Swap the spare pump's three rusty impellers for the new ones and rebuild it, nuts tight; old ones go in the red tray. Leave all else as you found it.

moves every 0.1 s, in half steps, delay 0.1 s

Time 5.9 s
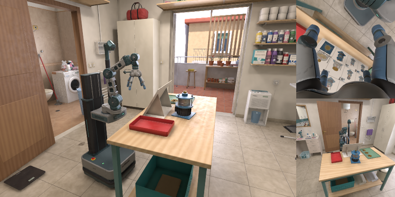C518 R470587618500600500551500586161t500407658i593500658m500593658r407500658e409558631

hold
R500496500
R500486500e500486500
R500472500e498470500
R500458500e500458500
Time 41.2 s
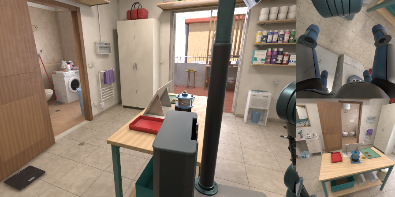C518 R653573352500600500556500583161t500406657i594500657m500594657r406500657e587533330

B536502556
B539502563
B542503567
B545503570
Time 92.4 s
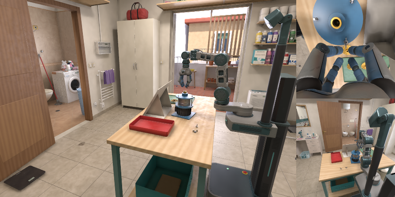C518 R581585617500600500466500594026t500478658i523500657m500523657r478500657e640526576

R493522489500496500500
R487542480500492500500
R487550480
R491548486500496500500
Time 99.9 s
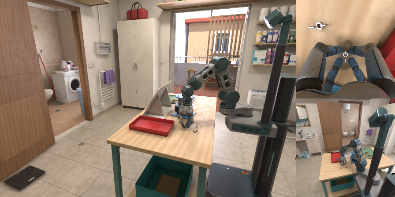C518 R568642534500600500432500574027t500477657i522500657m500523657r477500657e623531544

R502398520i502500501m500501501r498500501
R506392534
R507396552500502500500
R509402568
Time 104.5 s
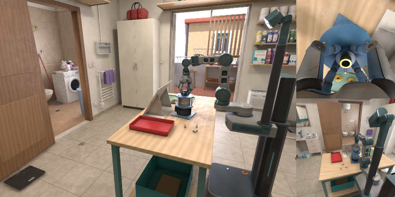C518 R578597596500600500433500574042t500471656i530500657m500531657r469500657e644526569

R514450515
R530470532
R550486557
R569494577
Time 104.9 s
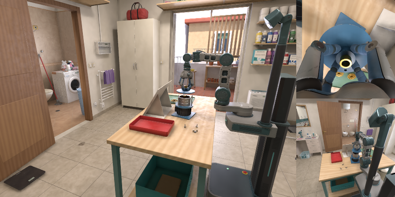C518 R581588599500600500433500574042t500471656i530500657m500531657r469500657e646525569

R580502591
R585510596
R585516596
R585520596
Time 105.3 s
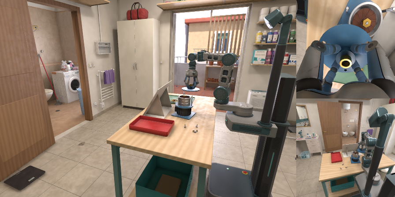C518 R596589618499600500433500574042t500471656i530500657m500531657r469500657e653526573

R583524596
R583530594
R582538592
R580542591
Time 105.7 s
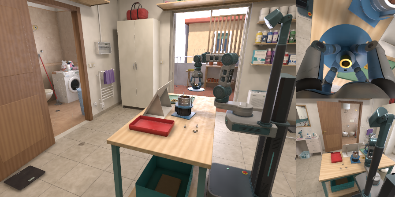C518 R616596640499600500433500574042t500471656i530500657m500531657r469500657e657526582

R577550589
R577558587
R572568582
R566578573
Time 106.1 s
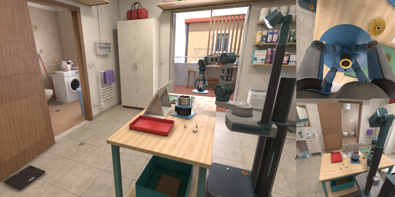C518 R631606657499600500433500574042t500471656i530500657m500531657r469500657e658525592

R555592561
R544600550
R528600533
R514590517
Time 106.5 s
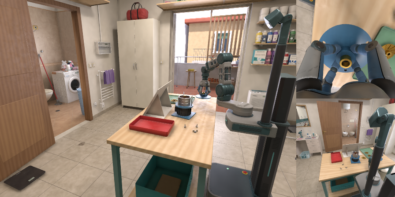C518 R644628672500600499433500574042t500471656i530500657m500531657r469500657e659528613

R503570503
R500548500t500526486i459501474m499458473
R500524498
hold
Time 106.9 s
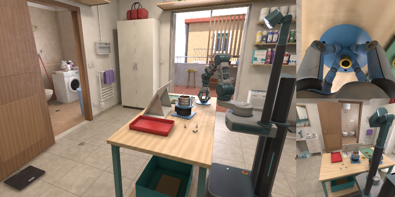C518 R645642673500600500433500574042t500471656i530500657m500531657r469500657e658530619

Ri459501474m499458474r543501473
hold
R500500500t500520490i468501482m499467482r534501481
Rt500507497i488500495m500488495r512500495
Rt500499500i501500500m500501500r499500500
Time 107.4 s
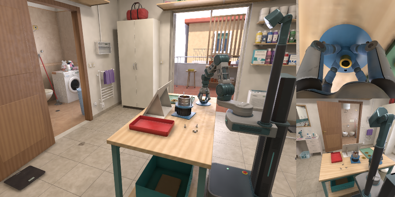C518 R645643673500600500433499574044t500469656i531500657m500532657r468500658e657530620

Rt500497500i503500500m500503500r497500500
Rt500495500i505500500m500505500r495500500
Rt500490501i510500500m500509500r490500500
hold
Ri506500500m500505500r495500500
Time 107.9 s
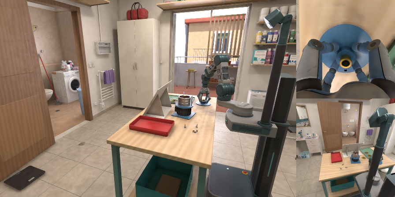C518 R645643673500600500433500574058t500462657i537500657m500538657r461500658e657530620

hold
hold
R500496500
R500480500
R500458498
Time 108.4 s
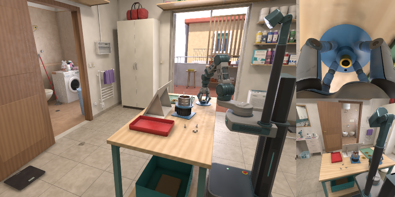C518 R645642673500600500433500574064t500458658i541500657m500541657r458500658e658530620

R497430497500506500500
R492408492500516500500
R478404474500532498500
R461410455498546498500
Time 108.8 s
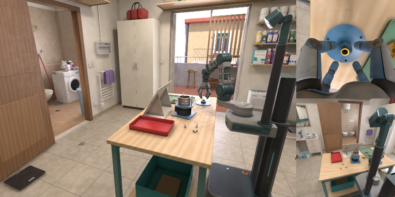C518 R644626672500600501440499580064t500458658i541500657m500541657r458500658e659527611

R445420437498554500500
R435430422498558500500
R427442412498560500500
R424450408500560500500
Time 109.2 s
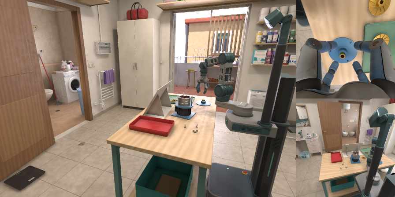C518 R632610658500600501475499597064t500458658i541500657m500541657r458500658e656526594

R422456407498558498500
R422460407498558500500
R420466407498558500500
R421470405498558500500
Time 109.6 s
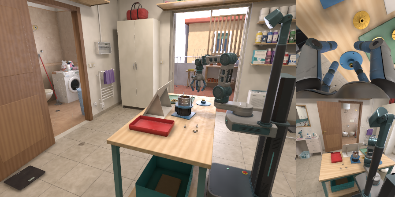C518 R614600636500600501524499597064t500458658i541500657m500541657r458500658e653526575

R419472403498560500500
R419474403498560500500
R419478405498560500500
R422482407500562500500
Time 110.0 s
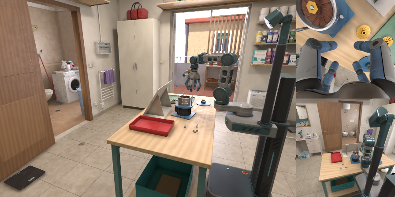C518 R599594617501600500559499581064t500458658i541500657m500541657r458500658e650526568

R425484410500564502500
R430488417500562502500
R447494438498558502500
R464500459498548500500
